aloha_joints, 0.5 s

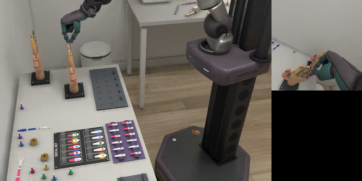R joints 21 28 -2 93 -11 13 14, 626 -231 1015, 14 -8 -99, 88 -45 16, 0, tips 16 41 124, 17 52 125, 6 45 63, -10 43 56, -22 42 51. Torso joints 654. Base. Camera 922 966 1629, -37 -72 -58, -90 44 1
[0.365, 0.481, -0.036, 1.624, -0.199, 0.232, 0.253, 0.00, 0.016, 0.041, 0.124, 0.017, 0.052, 0.125, 0.006, 0.045, 0.063, -0.010, 0.043, 0.056, -0.022, 0.042, 0.051, 0.654, 0.000, 0.000, 0.000]

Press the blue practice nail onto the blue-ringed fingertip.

[0.354, 0.503, -0.052, 1.646, -0.203, 0.190, 0.262, 0.00, 0.021, 0.069, 0.110, 0.022, 0.024, 0.110, 0.006, 0.045, 0.063, -0.010, 0.043, 0.056, -0.021, 0.041, 0.051, 0.654, 0.000, 0.000, 0.000]
